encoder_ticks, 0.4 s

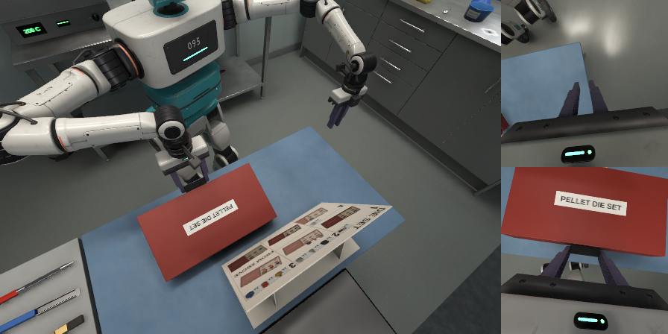R joints 117 63 -117 127 -85 79 -100, 366 -261 147, 4 0 -100, -33 -95 -1, 70. L joints 105 37 -122 68 -68 74 3, 568 301 113, -1 -3 -100, 36 93 -4, 24. Torso joints 365. Base. Camera 725 -428 783, -34 43 -83, 76 64 2
3378,2761,712,3497,1086,2952,916,70,3244,2473,662,2826,1279,2891,2082,24,365,0,0,2048

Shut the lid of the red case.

3301,2741,664,3500,1037,2882,939,64,3243,2473,662,2826,1279,2891,2081,24,365,0,0,2048
